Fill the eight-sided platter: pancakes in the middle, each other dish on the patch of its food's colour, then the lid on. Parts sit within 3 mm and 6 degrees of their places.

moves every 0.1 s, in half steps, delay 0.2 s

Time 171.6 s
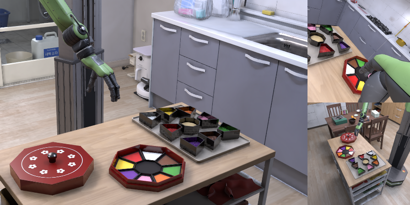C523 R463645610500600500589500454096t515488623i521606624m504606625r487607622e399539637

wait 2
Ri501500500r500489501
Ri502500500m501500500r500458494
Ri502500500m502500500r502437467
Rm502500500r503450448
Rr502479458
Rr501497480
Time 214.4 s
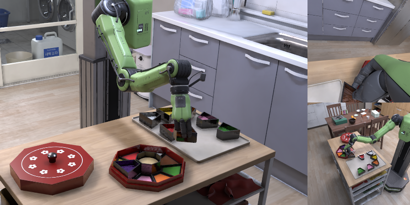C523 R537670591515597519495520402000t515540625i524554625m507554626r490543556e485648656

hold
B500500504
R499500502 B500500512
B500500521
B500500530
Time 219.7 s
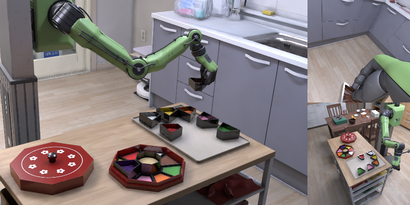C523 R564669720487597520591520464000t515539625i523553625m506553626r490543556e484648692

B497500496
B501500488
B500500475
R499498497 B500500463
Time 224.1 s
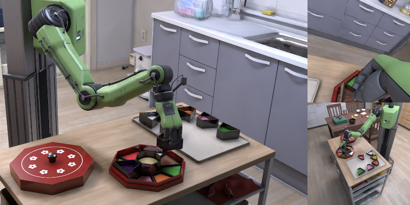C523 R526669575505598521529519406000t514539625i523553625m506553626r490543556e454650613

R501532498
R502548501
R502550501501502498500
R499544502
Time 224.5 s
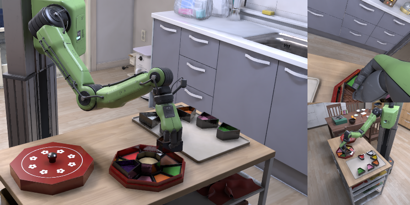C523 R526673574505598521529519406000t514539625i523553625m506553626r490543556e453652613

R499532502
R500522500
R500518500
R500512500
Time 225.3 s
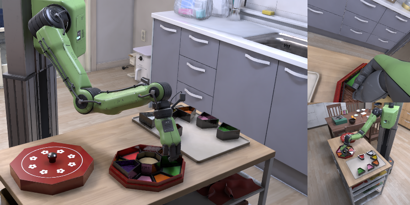C523 R526684575506597522528519406000t514539625i523553625m506553626r490543556e450655615

Rt500499500i500502500m500502500
Rt500498500i500503500m500503500
Rt500497500i500504500m500504500
Rt500493499i500508500m500508499r500499502
Ri500506500r500499505
Rr500499505
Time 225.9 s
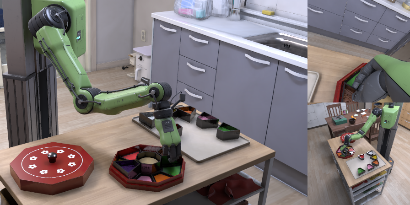C523 R526684575505597522528519406009t514534625i523558625m506559626r490543556e450655615

Rt501499500r500499505
Rr500499505
Rr500499504
Rr500499503
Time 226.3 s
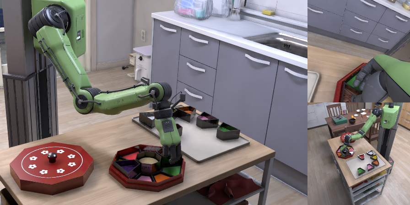C523 R526684575505597522528519406017t515531624i523562625m506563625r490541563e450655615

hold
hold
R500484500
R502468501
R508458497499504497500
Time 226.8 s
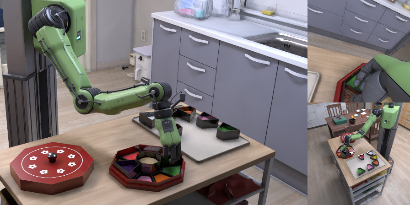C523 R526683575505597522528519406017t515531625i523562625m506563625r490540566e450655615

R514460493502508494500
R530472484503520486500
R544490475506530479500
R558498467509538471500
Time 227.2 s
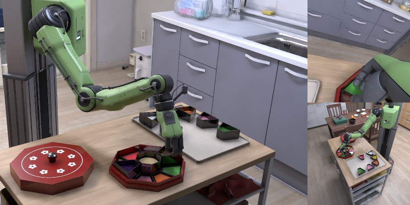C523 R529675573512597522523519405017t515531625i523562625m506563625r490540566e454651613

R563498467511540468500
R549498474508534473500
R531500482505522481500
R514500491502512490500
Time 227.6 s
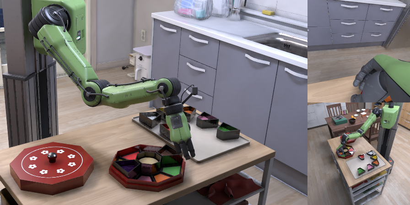C523 R542675567536590523502524403017t515531625i523562625m506563625r490540566e459645613

hold
hold
hold
hold
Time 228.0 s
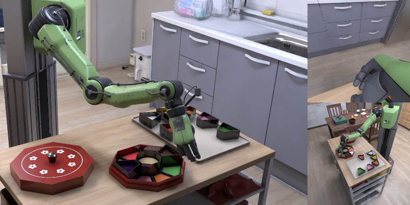C523 R544675565542588522498525403017t515531625i523562625m506563625r490540566e459644613

hold
R498500499
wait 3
B500500504
B500500516
B500500534
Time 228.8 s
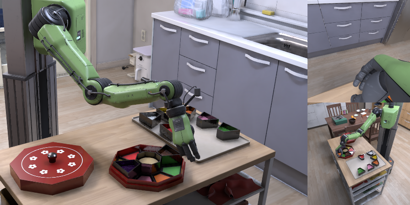C523 R543675565542588522498525403017t515531625i523562625m506563625r490540566e459644613

R503500503 B500500551
B500500563
R503500503500498500500 B500500569
B500500570
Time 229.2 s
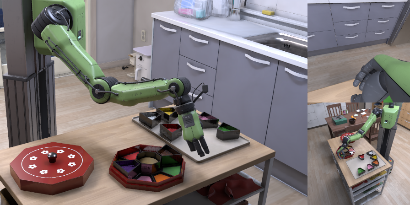C523 R557675581539588526508525404017t515531625i523562625m506563625r490540566e471644622

R499498502500500500500 B500500566
B500500557
R498500499 B500500543
R499500497 B500500526
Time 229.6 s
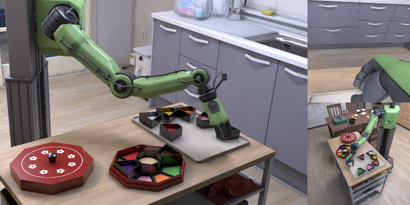C523 R578675615533588533527525407017t515531625i523562625m506563625r490540566e485644637

R500500496
R500498496
hold
hold
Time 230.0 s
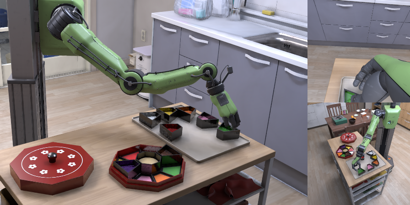C523 R584675627531588535533525409017t515531625i523562625m506563625r490540566e488644640

R499500502
hold
hold
R500500500
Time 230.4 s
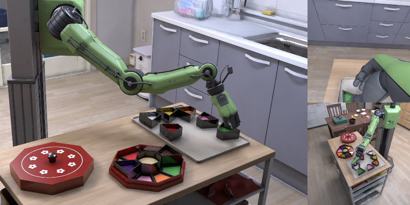C523 R583675626531588535533525409017t515531625i523562625m506563625r490540566e488644640

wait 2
R501518503
R500534504
R500546504502500501500
R499542502
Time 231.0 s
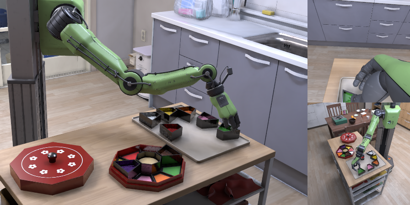C523 R583678626531588535533525409017t515531625i523562625m506563625r490540566e487645641

R500528500
hold
hold
hold
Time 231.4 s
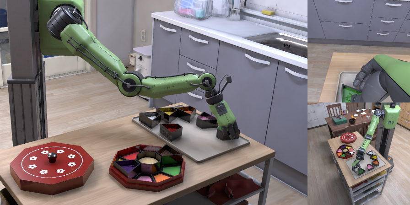C523 R584684627531588536533526409017t515531625i523562625m506563625r490540566e487646641

Rt500505500i500497500m500496500
Rt500506500i500496500m500495500
Ri500496500m500495500
Rt500505500i500495500m500495500
Rt500505500i500495500m500495500
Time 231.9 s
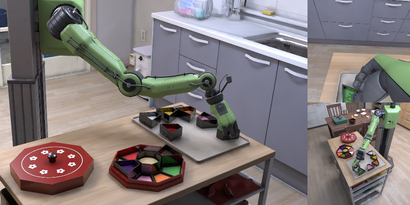C523 R584684627531588536533525409008t515536625i523559625m506559626r490540566e487646641

Rt500505500i500495500m500494500
Rt500500499i500495500m500499500
Rt500505498i500499499m500498498
Rt501510496i499498498m500496497r500500498
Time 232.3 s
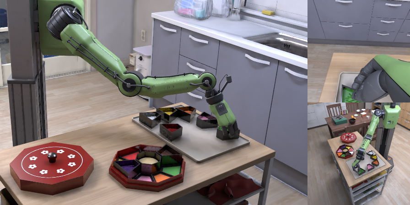C523 R584684627531588536533525409001t515538625i524554626m506555627r490540566e487646641

Rt501513496m500495497r500500497
Rt501511497i499497499r500500497
R500496500r500500497
R500482500i499495499r500500497
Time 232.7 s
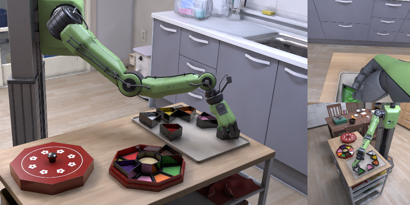C523 R584684627531588536533525409000t515540624i523555625m507555625r490540563e487646641

R500464500
R499444502r500501497
R496436499500502500500
R489448485500508500500
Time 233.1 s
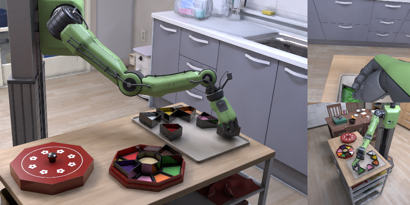C523 R583678627531588536533525409000t515540624i523554626m507555625r490541560e487645641

R478468468500514500500r500501498
R462486449500524500500
R447496432500534500500
R429500418500546500500m499495498r500501499
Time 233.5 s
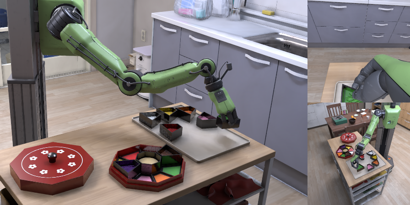C523 R579670620535588532524525406000t515540624i523554626m507555625r490542557e486645637

R417500409500552500500
R412498412497550501500
R418498420495542502500
R436498438492530503500
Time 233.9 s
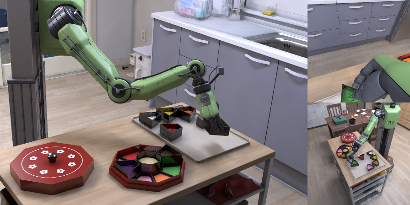C523 R564670602544588518491524403000t515540624i523554626m506555625r490543556e476650625

R456500459495518502500
R478500480497508503500
hold
hold
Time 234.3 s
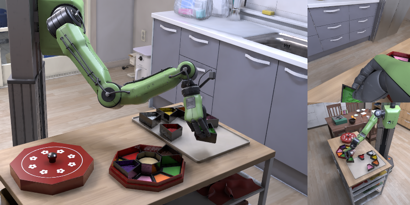C523 R554670592544589508476520405000t515540624i523554626m506555626r490543556e470651619

hold
B500500495
B500500481
R500498500 B500500462
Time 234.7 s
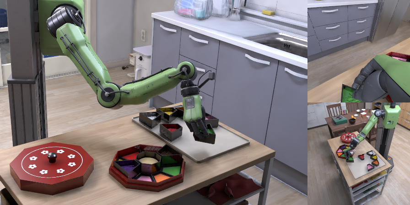C523 R554670592544590508475520405000t515540624i523554626m506555625r490543556e470651619

R499498497 B500500447
R497500497 B500500441
B500500445
B500500459
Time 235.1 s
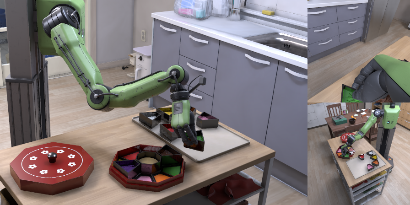C523 R537670572544590501463520409000t515540624i523554626m506555625r490543556e458651610

R503498503 B500500478
R503498503
R503498503
hold
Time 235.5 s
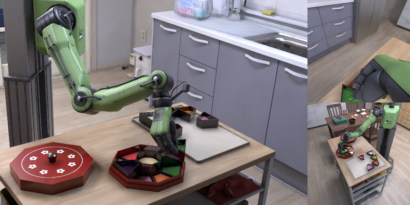C523 R526670561544590498456520413000t515540624i523554626m506555626r490543556e451651606

hold
hold
R492504493498502499500
R485508488496504499500
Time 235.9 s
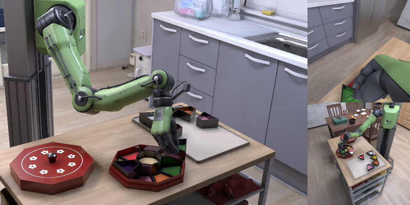C523 R527670562544590498456520412000t515540624i523554626m506555626r490543556e451651606

R484510487496504499500
R488512491498504499500
R494514493
R499518497
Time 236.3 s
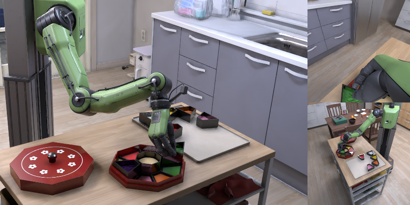C523 R524672560545589495454518413000t515540624i523554626m506555625r490543556e448652605

R498526499
R499534502
R500534500501500498500
R500530500
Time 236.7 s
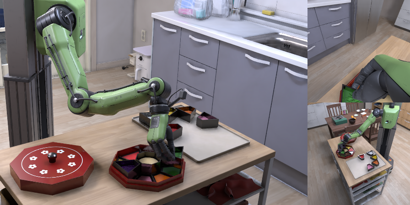C523 R524677559545589495454518413000t515540624i523554626m506555625r490543556e447653605

R499518502
R499506502
hold
hold
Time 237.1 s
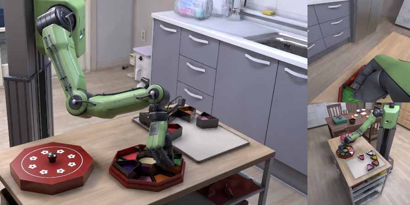C523 R524681559545589495454519413000t515540624i523554626m506555626r490543556e445655606

R502504501502500501500
R503508499
R503512499
R500514500
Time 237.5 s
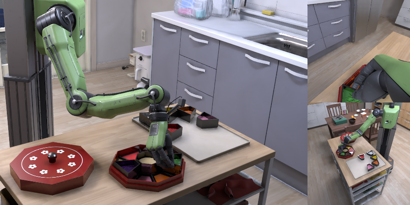C523 R524682559545589496454519414000t515540624i523554626m506555625r490543556e446655606

hold
hold
hold
Rt501507498i499497499m500497499
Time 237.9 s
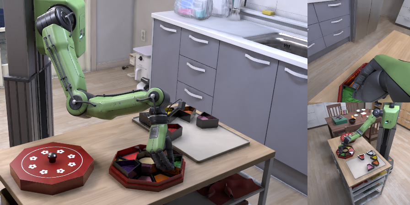C523 R524684559545589496454519414000t515540625i523554626m506555626r490543556e445655606

Rt500502499i500499499m500499499
Rt500499500i500501500m500501500
Rt500498500i500502500m500502500
Rt500497500i500504500m500504500
Rt500496500i500505500m500505500
Rt500493500i500507500m500506500r500498504
Ri500505500m500504500r500497506
Rr500498507
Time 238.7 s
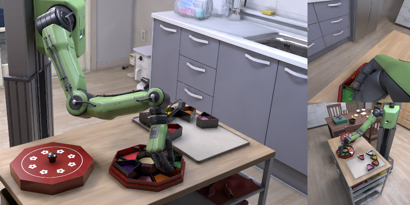C523 R524684559545589496454519414009t515535625i523559625m506560625r490543556e445655607

Rt500499500r500499505
Rr500500504
hold
hold
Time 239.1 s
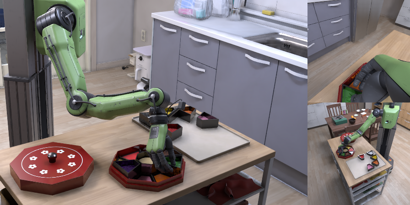C523 R524684559545589496454519414017t515531625i523563625m506563625r490540564e446655607

R500498500
R500490500e500490500
R500478500e500478500
R500468500e500466500
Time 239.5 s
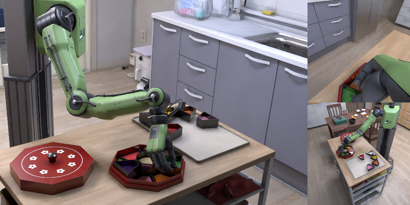C523 R524683559545589496454519414017t515531625i523563625m506563625r490540566e446655606

R499458502e500460500
R499450502e503454499
R500444500e503452499
R500450500e503452499
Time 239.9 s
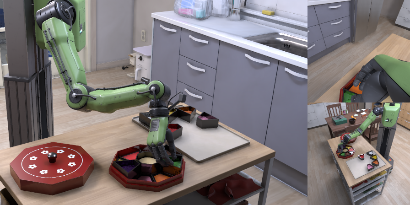C523 R524675559545589496454519414017t515531625i523563625m506563625r490540566e446647606

R500452500e502454501
R500456500e500456500
R500454500e500456500
R500458500e500456500
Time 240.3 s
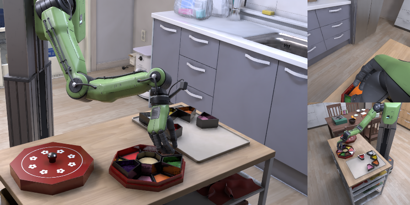C523 R524664559545589496454519414017t515531625i523563625m506563625r490540566e446637606

R499456502e500456500
R499456502e500456500
R500454500e500456500
R500456500e500456500
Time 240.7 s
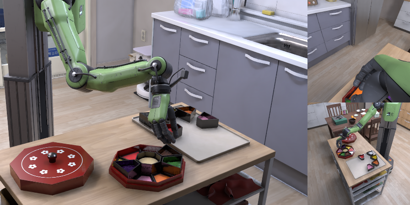C523 R524655559545589496454519414017t515531625i523563625m506563625r490540566e446628606

R500456500e500456500
R500458500e500456500
R500456500e500456500
R499456502e500456500
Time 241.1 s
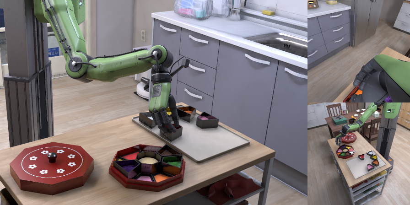C523 R524646559545589496454519414017t515531625i523563625m506563625r490540566e446618606

R499454502e500456500
R500456500e500456500
R500460500e500456500
R500466500e499458502
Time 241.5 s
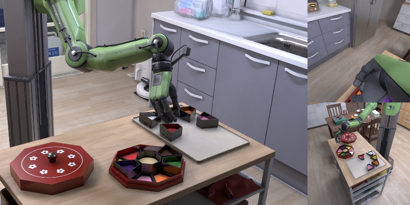C523 R524637559545589496454519414017t515531625i523563625m506563625r490540566e446609606

R499476502e497468501
R500486500e499484502
R500496500
hold
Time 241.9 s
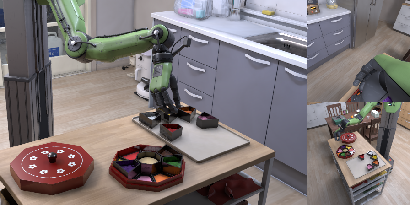C523 R524632559545589496454519414017t515531625i523563625m506563625r490540566e445603607

hold
hold
R500498504
R502508516501492503500
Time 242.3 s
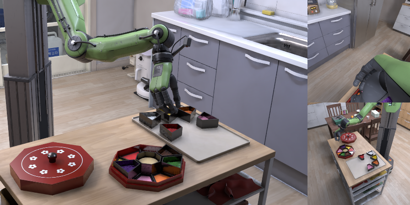C523 R524632559545589496454519414017t515531625i523563625m506563625r490540566e445603607

R503520531501482509500
R503538557500466515500
R504550581501452520500
R503560602503442520500
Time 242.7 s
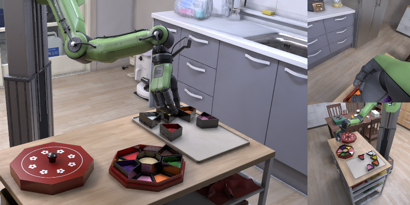C523 R524636565540592502464518408017t515531625i523563625m506563625r490540566e444606609

R502562608503438520500
R498562613503438519500
R496558614504438517500
R493558616503438514500
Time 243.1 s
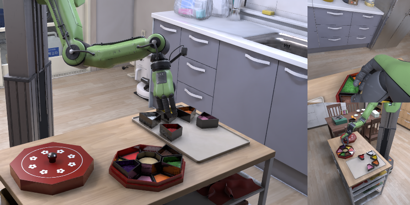C523 R524647584525596516498517401017t515531625i523563625m506563625r490540566e441612616

R491556617504438512500
R488554618505440510500
R485552619503440508500
R482550622505442504500
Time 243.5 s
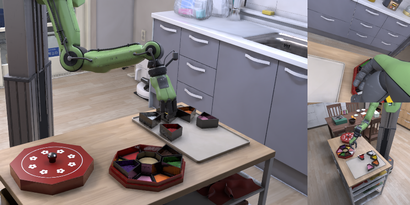C523 R521660611504597525543521412017t515531625i523563625m506563625r490540566e435622631

R480546621506444502500
R478540616504448501500
R477536607504452500500
R482528583503464499500
